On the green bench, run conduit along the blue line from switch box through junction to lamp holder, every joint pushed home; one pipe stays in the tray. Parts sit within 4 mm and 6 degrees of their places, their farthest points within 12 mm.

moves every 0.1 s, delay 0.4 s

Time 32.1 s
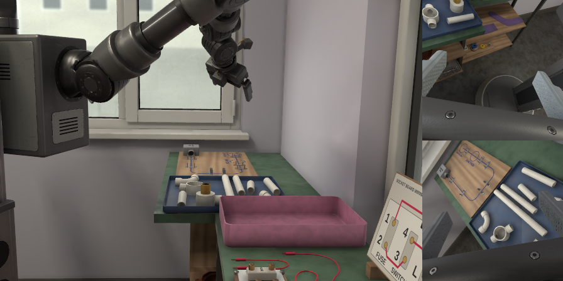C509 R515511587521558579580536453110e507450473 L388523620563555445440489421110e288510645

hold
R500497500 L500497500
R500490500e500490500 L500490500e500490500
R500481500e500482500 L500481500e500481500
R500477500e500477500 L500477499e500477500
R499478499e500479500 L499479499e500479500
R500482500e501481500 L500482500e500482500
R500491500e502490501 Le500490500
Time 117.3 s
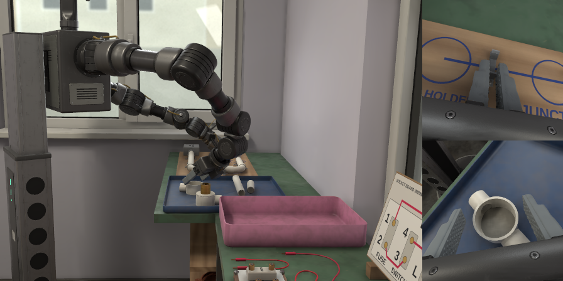C509 R484590617443564552567500574073e487494557 L526594759582557503504500400010e408536760

R499505500
hold
hold
R500500501499500500460
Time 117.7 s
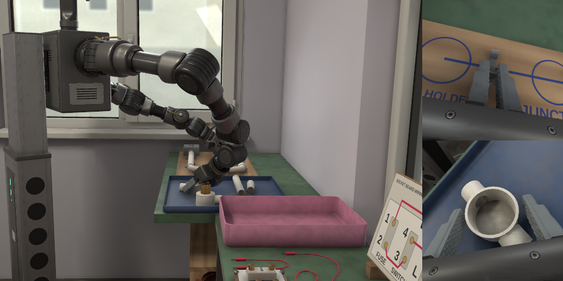C509 R484597617443564552567500574073e488498560 L526594759582557503504500400010e408536760

R500500501499500500460
R500499501500500500460
R500499500500500500460
R500500500500500500490
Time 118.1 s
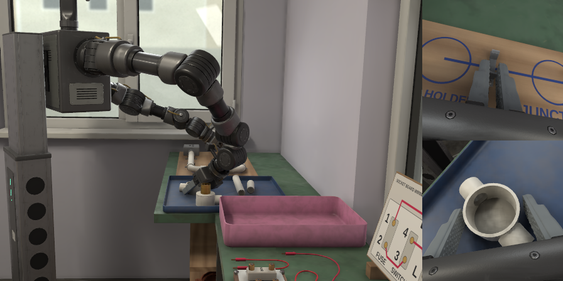C509 R484597617443564552567500574073e488498560 L526594759582557503504500400010e408536759

R500500500500500500490
R500500500500500500490
hold
hold
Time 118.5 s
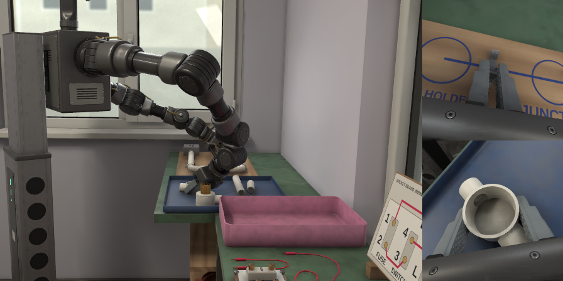C509 R484597617443564551567500574058e489498560 L526594759582557503504500400010e408536759

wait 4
R500492501
R501484503
R505475510500503500500
R510471518500507500500
R518477531500511500500
R525486543500514500500
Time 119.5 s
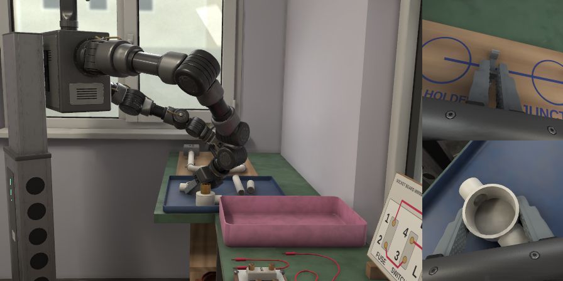C509 R484597617443564551567500574058e488497560 L526594759582557503504500400010e408536760

R529494551501515500500
R530498553501516500500
R530499552500517500500
R531500552500517500500
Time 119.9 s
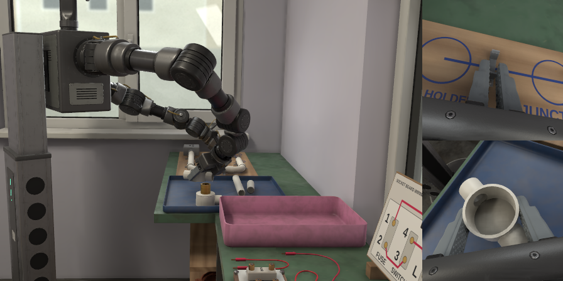C509 R488587624448565556574500568058e486494556 L526594759582557503504500400010e409536759

R530500552500517499500
R530500553500517499500
R529500553500517500500
R528500553501517500500e513510531
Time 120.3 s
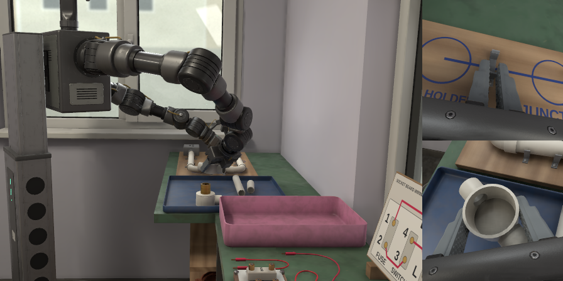C509 R500585646461565566587501550058e491497563 L526594759582557504504500400010e408536760

R526500553500517499500
R524499555500516499500
R522500555500516499500
R521501555500517500500
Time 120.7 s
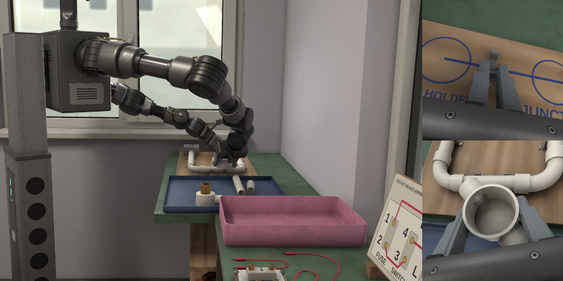C509 R512585667478565573596501529058e496502574 L526594759582557504504500400010e408536760

R519500555500517500500
R516500556500517499500
R512501556499516499500
R509501556499516499500
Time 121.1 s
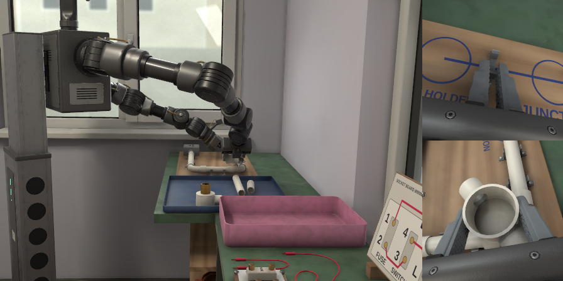C509 R522585689495564576600501507058e500506588 L526594759582557504504500400010e408536760

R506500557500517499500
R503500555500517500500
R500501549500515500500e493506551
R499502541500512499500
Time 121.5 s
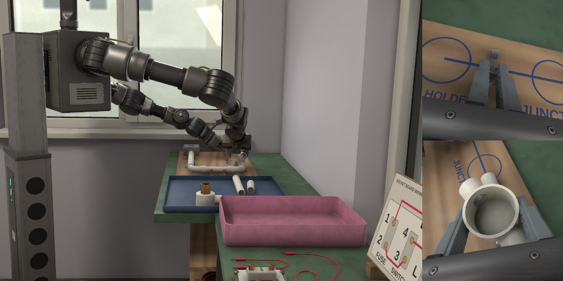C509 R528585712512564575599501483058e502511606 L526594759582557504504500400010e408536759

R499505531499508499500
R499506520499505500500
R499504510500503500500
hold
